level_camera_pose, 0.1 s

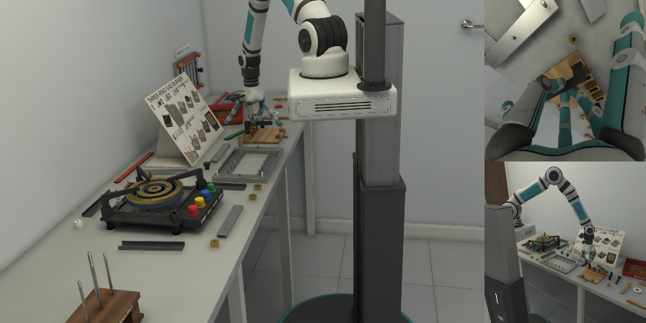R -4 648 2024, 0 100 0, 25 0 97, 4, tips 0 -10 146, 106 -34 135, 6 8 147, -6 8 146, -105 -34 136. Base. Camera 735, -3 37 93, 100 8 0
R499662756500600500525500597004t500500500i500500500m500500500r500500500l500500500 B500500500

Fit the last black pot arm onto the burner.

R499655756500600500525500597000t500519487i494502505m489484488r509487490l504501503
